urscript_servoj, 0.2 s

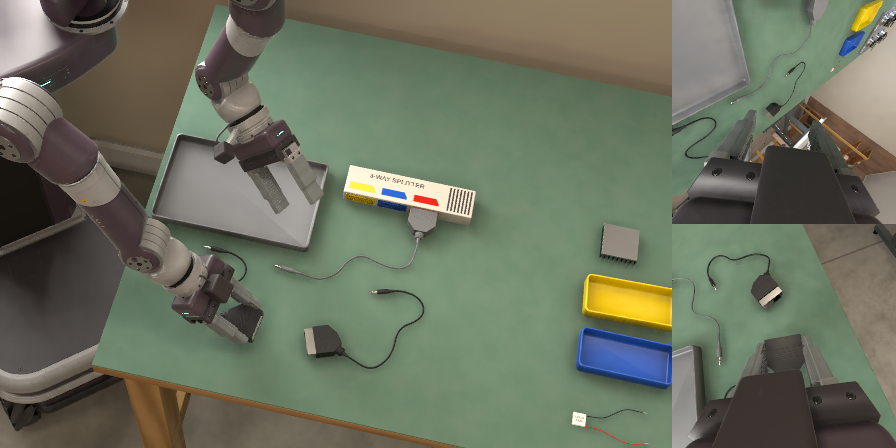R joints -40 78 9 65 -16 -14 17, 529 221 822, 46 47 -75, 66 -75 -6, 49. L joints 37 51 23 126 -20 -71 99, 418 369 917, 78 18 -60, 49 43 76, 76. Torso joints 786. Camera 1194 -83 2427, -41 28 -87, 48 88 6
servoj([-0.6932, 1.3655, 0.1597, 1.1303, -0.2833, -0.2495, 0.2930]) # right
rq_move(121) # right
servoj([0.6435, 0.8894, 0.3947, 2.1939, -0.3487, -1.2373, 1.7365]) # left
rq_move(49) # left
set_torso([0.786])

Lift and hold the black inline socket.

servoj([-0.6665, 1.2554, 0.2037, 1.3034, -0.4504, -0.4318, 0.4538]) # right
rq_move(148) # right
servoj([0.4281, 0.8569, 0.3264, 2.1525, -0.0902, -0.9996, 1.5868]) # left
